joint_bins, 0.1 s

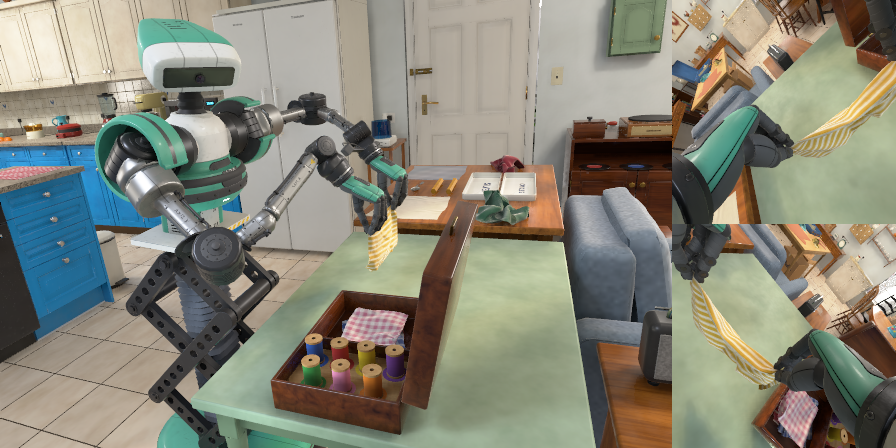R joints 53 17 -51 111 26 -97 42, 477 24 190, -1 -1 -100, 95 30 -1, 0, tips 15 40 125, 22 52 126, 5 51 125, -13 47 122, -28 49 109. L joints 115 73 -117 125 61 -55 54, 478 234 184, 0 -1 -100, -99 14 0, 0, tips 13 -40 125, 22 -50 126, 3 -48 126, -13 -47 122, -28 -49 109. Torso joints 269. Base. Camera 810 -987 564, -37 87 -32, 93 36 -9

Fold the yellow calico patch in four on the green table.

133 125 131 126 133 125 124 0 128 128 128 128 128 128 128 128 128 128 128 128 128 128 128 132 126 122 127 129 130 128 0 128 128 128 128 128 128 128 128 128 128 128 128 128 128 128 129 128 128 128
